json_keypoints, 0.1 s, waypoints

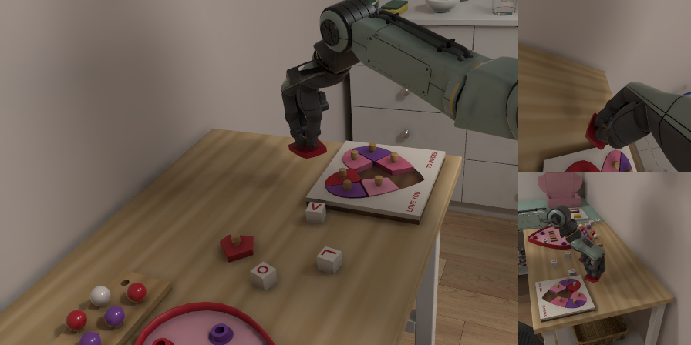R 553 -121 91, 0 0 -100, 93 -37 0, 2, tips 19 44 149, 32 64 151, 8 67 150, -13 51 68. Base. Camera -21 588 561, 61 -61 -51, -75 -65 -13
{"arm": {"points": [552.8, -121.2, 211.0, 542.4, -117.1, 91.1, 562.8, -125.2, 91.0], "thumb": [18.6, 44.3, 148.7], "index": [31.6, 63.7, 150.9], "middle": [8.3, 66.8, 150.0], "ring": [-13.5, 50.8, 67.6]}, "base": [0.0, 0.0, 0.000]}

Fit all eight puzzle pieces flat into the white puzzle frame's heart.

{"arm": {"points": [506.5, -136.8, 210.6, 496.7, -136.6, 90.6, 516.7, -136.8, 90.6], "thumb": [20.4, 53.1, 146.7], "index": [30.2, 58.0, 149.2], "middle": [8.1, 61.9, 147.9], "ring": [-13.5, 50.4, 68.4]}, "base": [0.7, 0.0, 0.000]}
